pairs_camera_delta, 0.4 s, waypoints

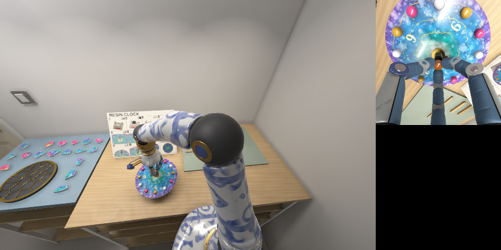R -167 226 634, 0 77 64, -15 -63 76, 12, tips 0 -14 146, 12 7 146, -12 7 146. Base. Camera 704, 0 -77 -64

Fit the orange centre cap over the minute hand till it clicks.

position x=+0 y=+6 z=+6 rotation rx=-0.2 ry=+0.4 rz=+0.6 grip=-12 thumb thumb_x=+0 thumb_y=+3 thumb_z=-1 index index_x=-3 index_y=-2 index_z=-2 middle middle_x=+4 middle_y=-2 middle_z=-2 | base forward=+0 left=+0 turn_left=+0.0
